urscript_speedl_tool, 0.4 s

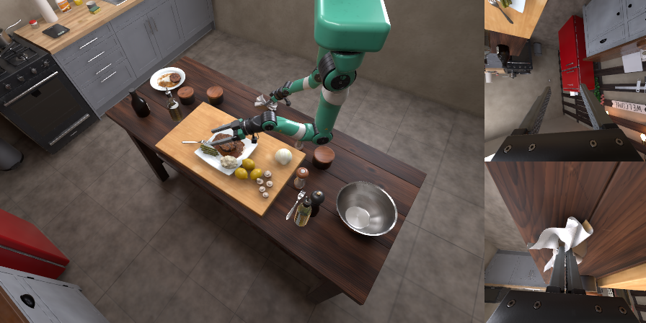R 87 1199 1246, -50 80 34, -57 0 -82, 2. L -169 835 683, -94 34 -1, 2 0 -100, 58. Base. Camera 2119, -5 83 55, 100 6 0

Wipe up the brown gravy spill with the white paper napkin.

speedl(in_tool([-0.011, 0.054, 0.008, -0.01, -0.02, 0.01]), a=5) # right
rq_move(255) # right
speedl(in_tool([0.000, 0.000, 0.000, 0.00, 0.00, 0.00]), a=5) # left
rq_move(69) # left
set_base([0.000, 0.000, 0.000])
